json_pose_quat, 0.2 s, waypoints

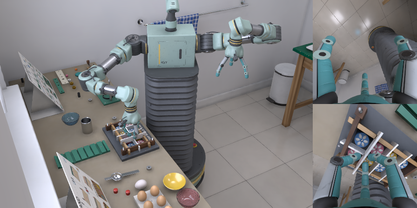R 498 -224 73, 5 2 -100, -90 -44 -5, 19, tips 0 -20 147, 13 9 146, -13 9 145. L 358 289 354, 0 0 -100, 34 -94 0, 142, tips 0 82 147, 71 -41 147, -71 -41 147. Base. Camera 1874 -145 1200, -83 3 -56, 4 100 -1
{"right": {"position": [0.498, -0.224, 0.073], "rotation": [0.023, -0.848, 0.529, -0.013], "gripper": 0.019, "thumb": [0.000, -0.020, 0.147], "index": [0.013, 0.009, 0.146], "middle": [-0.013, 0.009, 0.145]}, "left": {"position": [0.358, 0.289, 0.354], "rotation": [0.001, -0.985, -0.173, 0.001], "gripper": 0.142, "thumb": [0.000, 0.082, 0.147], "index": [0.071, -0.041, 0.147], "middle": [-0.071, -0.041, 0.147]}, "base": [0.000, 0.000, 0.000]}

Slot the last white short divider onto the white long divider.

{"right": {"position": [0.507, -0.220, 0.082], "rotation": [0.018, -0.846, 0.532, -0.012], "gripper": 0.037, "thumb": [0.000, -0.026, 0.147], "index": [0.024, 0.014, 0.146], "middle": [-0.023, 0.013, 0.146]}}
